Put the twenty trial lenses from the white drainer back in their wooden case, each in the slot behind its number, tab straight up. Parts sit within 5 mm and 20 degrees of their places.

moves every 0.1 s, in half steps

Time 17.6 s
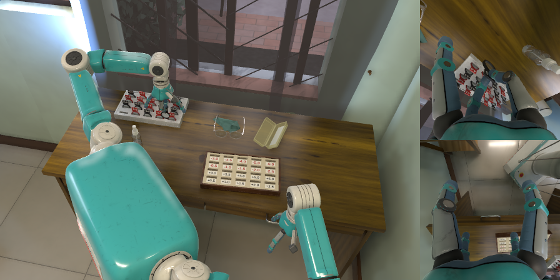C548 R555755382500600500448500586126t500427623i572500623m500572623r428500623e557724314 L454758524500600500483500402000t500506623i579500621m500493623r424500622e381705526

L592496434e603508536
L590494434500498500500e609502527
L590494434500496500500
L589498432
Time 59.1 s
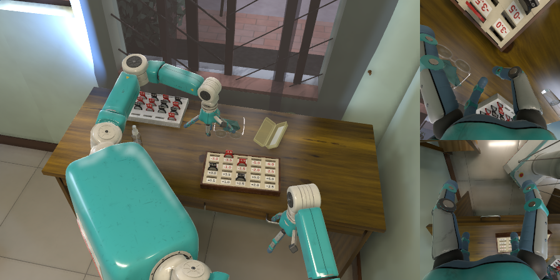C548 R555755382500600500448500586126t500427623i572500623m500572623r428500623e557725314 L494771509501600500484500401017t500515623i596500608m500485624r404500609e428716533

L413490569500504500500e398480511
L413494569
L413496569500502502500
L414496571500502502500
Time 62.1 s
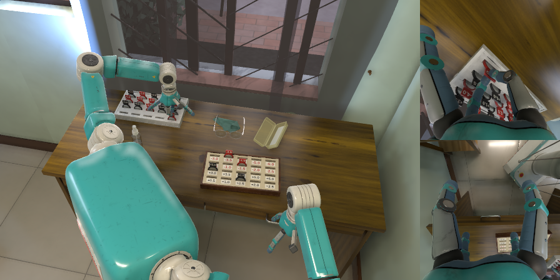C548 R555755382500600500448500586126t500427623i572500623m500572623r428500623e557724314 L455783545500600500480500402001t500507623i596500608m500493624r404500609e386712530

L498496500t500493496i495500504m500510494r505500505
L498488500i495500504r505500504
L500478500i495500504m500509495r505500504
L502460498i494500504r506500504
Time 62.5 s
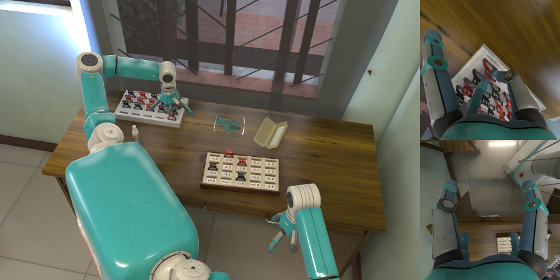C548 R555755382500600500448500586126t500427623i572500623m500572623r428500623e557724314 L455782545500600500480500402000t500507623i590500613m500494623r411500615e386712530

L502444498
L509436494i494500504
L520438487i494500503r504500502
L538452477i494500503r505500503
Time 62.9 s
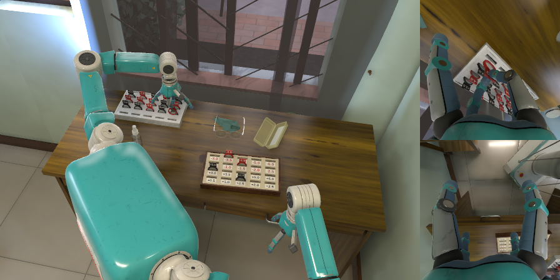C548 R555755382500600500448500586126t500427623i572500623m500572623r428500623e557724314 L457769544500600500480500402000t500507623i583500618m500494623r416500618e386710529

L556466467i494500503r505500503e548498514
L574474456500498500500i495500503r505500502
L587478449
L592482446500498500500
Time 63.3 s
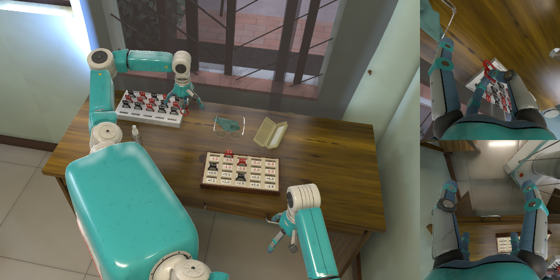C548 R555755382500600500448500586126t500427623i572500623m500572623r428500623e557724314 L470764537500600500481500402000t500506623i578500621m500494623r422500621e400710533

L596478445500498500500i498500501r503500501
L596476443500498500500
L596476443500498500500e598496490
L596482443
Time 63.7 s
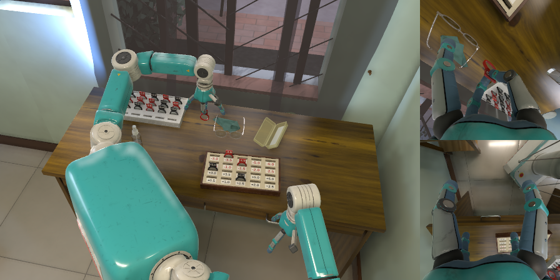C548 R555755382500600500448500586126t500427623i572500623m500572623r428500623e557724314 L494759523500600500483500402000t500506623i575500622m500494623r425500621e423711533

L594488444502498500500
L596496445502496498500
L596506445
L596514443500498498500
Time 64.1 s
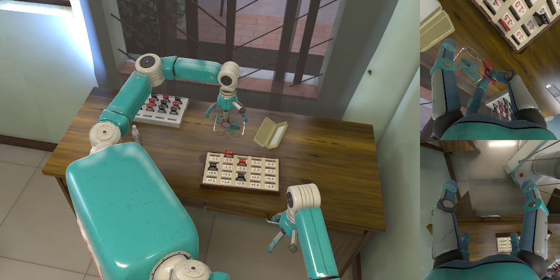C548 R555755382500600500448500586126t500427623i572500623m500572623r428500623e557725314 L515759511500600500485500401000t500506623i575500622m500494623r425500622e445712526

L594518444
L594518446500498500500
L596520443
L594516444502498498500
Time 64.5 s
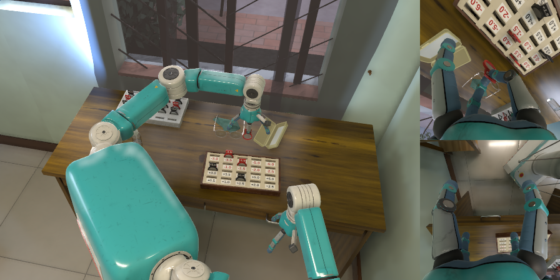C548 R555755382500600500448500586126t500427623i572500623m500572623r428500623e557725314 L536764499499600500486499401000t500506623i575500622m500494623r425500622e466716512

L589510449502498498500
L576510456
L561514463
L543524474
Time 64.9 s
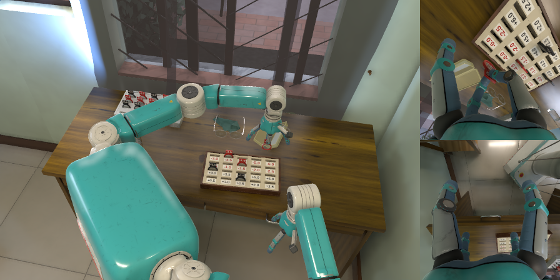C548 R555755382500600500448500586126t500427623i572500623m500572623r428500623e557725314 L553767489499600500487500401000t500506623i575500622m500494623r425500622e481719490

L525532484
L511532495
L504528499500498498500
L500514500
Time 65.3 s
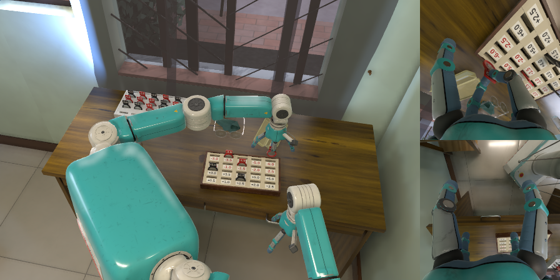C548 R555755382500600500448500586126t500427623i572500623m500572623r428500623e557725314 L557774487500600500487500401000t500506623i575500622m500494623r425500622e485723483

L498504500
hold
hold
hold
L500498498
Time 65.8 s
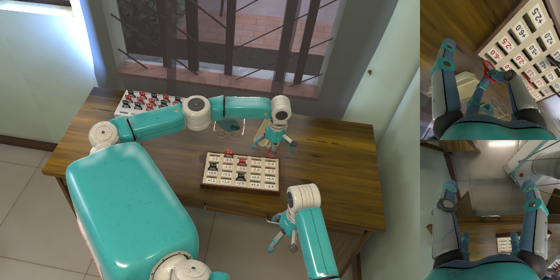C548 R555755382500600500448500586126t500427623i572500623m500572623r428500623e557725314 L557775487500600500488500401000t500506623i575500622m500494623r425500622e484724483

L499502496
L499506494
L497508497
L498508498
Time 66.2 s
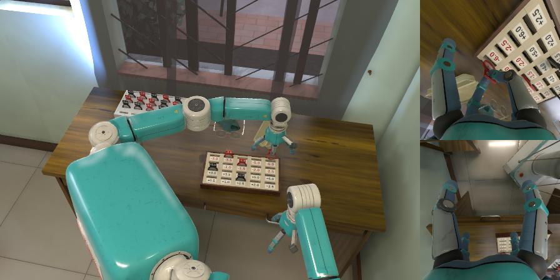C548 R555755382500600500448500586126t500427623i572500623m500572623r428500623e557725314 L557777486500600500488500401000t500506623i575500622m500494623r425500622e484724483

L498508500
L500510498
L500510498
L498508498
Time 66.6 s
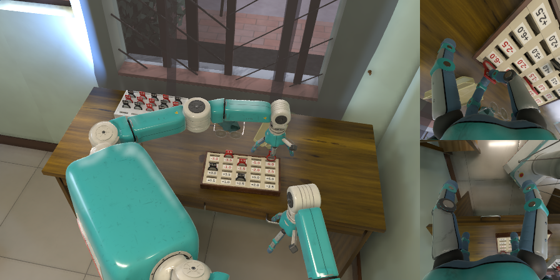C548 R555755382500600500448500586126t500427623i572500623m500572623r428500623e557725314 L557780486500600500488500401000t500506623i575500622m500494623r425500622e485726483

L498508498
L498508500
L500508500t500493496m500508496
L500508498
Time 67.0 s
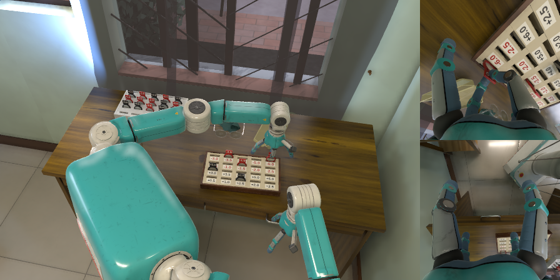C548 R555755382500600500448500586126t500427623i572500623m500572623r428500623e557725314 L557782486500600500488500401000t500506622i575500622m500493623r425500622e485727483

L498508498
L498508500
L498506500
hold
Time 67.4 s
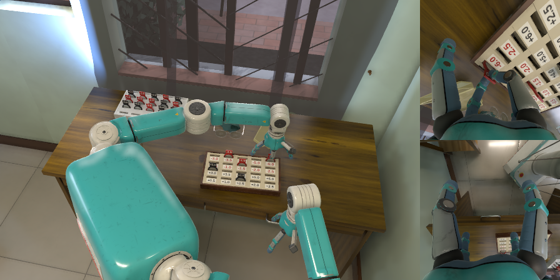C548 R555755382500600500448500586126t500427623i572500623m500572623r428500623e557725314 L557784486500600500488500401000t500506622i575500622m500493623r425500622e485728483

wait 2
Lt500497499m500504498
Lt500501500m500499500
Lt500502500m500498500
Lt500503500m500497500
Lt500504500m500496500
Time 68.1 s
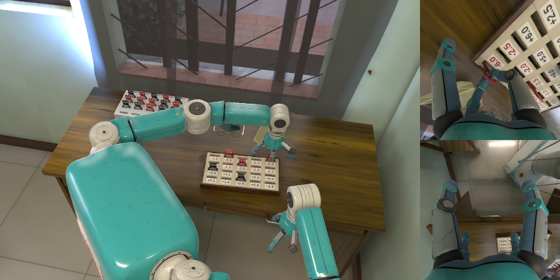C548 R555755382500600500448500586126t500427623i572500623m500572623r428500623e557725314 L557784486500600500488500401003t500508623i575500622m500491623r425500622e484728483

Li503500499m500496500r497500499
Lt500503500i511500494r490500495
Lt500501500i514500491m500499500r488500494
L500492498t500503500i514500491m500497500r486500492
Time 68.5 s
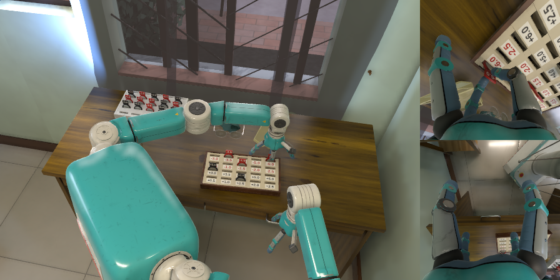C548 R555755382500600500448500586126t500427623i572500623m500572623r428500623e557725314 L557784486500600500488500401011t500512623i581500619m500488623r419500619e484728483

L500482498t500503500i511500492r488500492
L496468501i507500494r492500493
L491454504r495500496
L477452509i503500497r497500497
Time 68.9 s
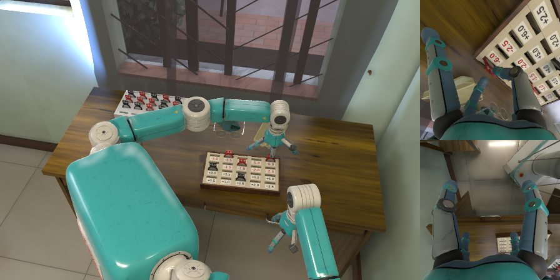C548 R555755382500600500448500586126t500427623i572500623m500572623r428500623e557725314 L557779486500600500488500401016t500515623i592500612m500485623r407500611e484725485

L461460517i503500497
L437470531i505500495
L419480539500502500500r497500497
L405486544
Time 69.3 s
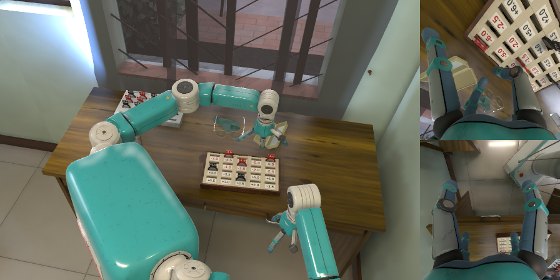C548 R555755382500600500448500586126t500427623i572500623m500572623r428500623e557725314 L544772493501600500487500401017t500515623i593500611m500485623r406500611e472720505

L397490544i503500497
L396492546498502502500i503500497
L396492548
L398492548
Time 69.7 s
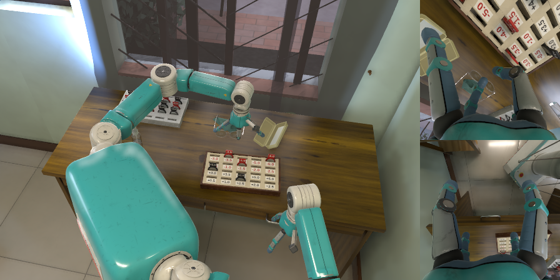C548 R555755382500600500448500586126t500427623i572500623m500572623r428500623e557725314 L522771503501600500486500401017t500515623i593500612m500485623r406500611e452718523

L398492546500502500500
L396492548e398482540
L396492548500502502500
L396492548
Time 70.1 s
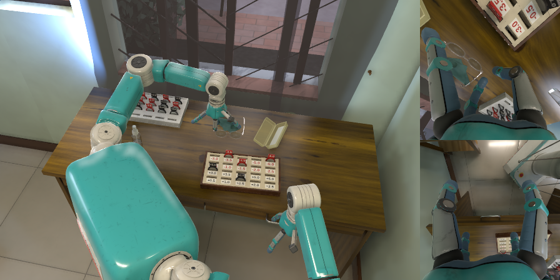C548 R555755382500600500448500586126t500427623i572500623m500572623r428500623e557725314 L500770514501600501485501401017t500515623i593500612m500485623r406500611e430715532

L398494548498502500500
L396494548498502500500
L398494548
L398494548500502502500
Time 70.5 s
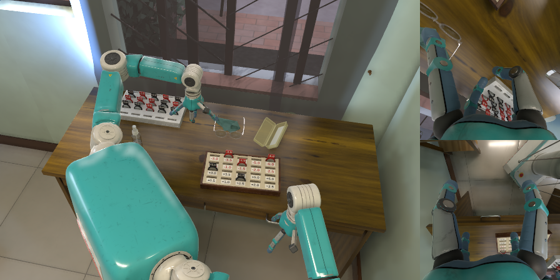C548 R555755382500600500448500586126t500427623i572500623m500572623r428500623e557725314 L478769525501600500484500401017t500515623i593500612m500485623r406500611e406713534

L398498548
L396498548500502500500
L398498548
L399498550500502500500
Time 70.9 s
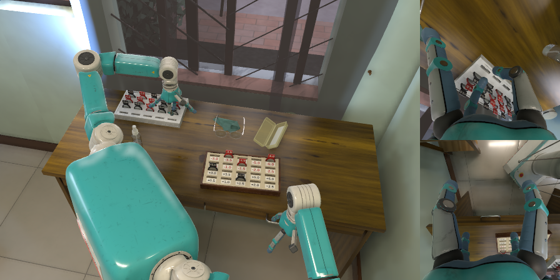C548 R555755382500600500448500586126t500427623i572500623m500572623r428500623e557725314 L458769534500600500482500402017t500515623i593500612m500485623r406500611e384708528

L399500550
L398500548
L398500548
L397498550500502500500
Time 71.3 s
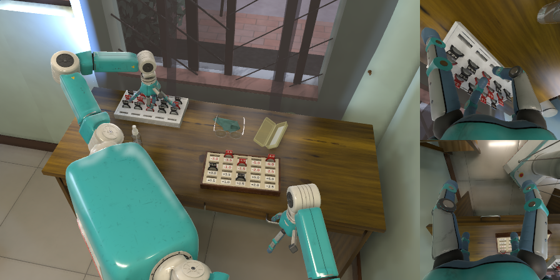C548 R555755382500600500448500586126t500427623i572500623m500572623r428500623e557725314 L436770545500600500482500402017t500515623i593500612m500485623r406500611e368703517

L399498550
L402500547e463490465
L409500543e471496474
L423500538500502500500
